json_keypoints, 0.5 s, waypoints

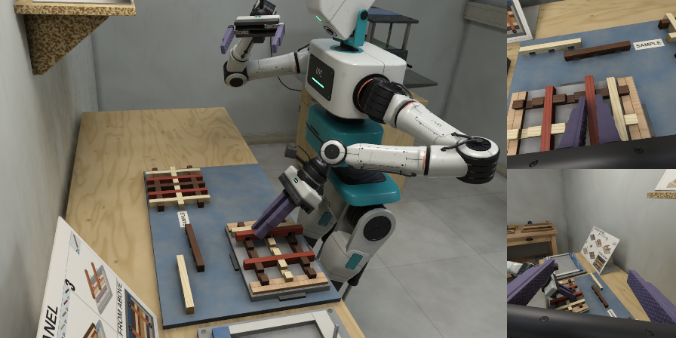R 395 86 435, 38 89 -23, 90 -42 -12, 128. L 423 408 69, 65 3 -76, 4 -100 0, 15. Base. Camera 686 1284 706, -23 -86 -46, -97 23 6
{"right": {"points": [349.2, -21.0, 463.1, 328.3, 117.2, 444.3, 461.6, 55.6, 425.8]}, "left": {"points": [344.1, 405.1, 159.6, 423.2, 390.7, 68.8, 421.9, 425.8, 68.9]}, "base": [0.0, 0.0, 0.000]}

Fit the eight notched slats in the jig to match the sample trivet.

{"left": {"points": [343.9, 404.9, 147.0, 422.7, 398.1, 56.2, 421.9, 418.2, 56.3]}, "base": [-0.1, 0.1, 0.000]}
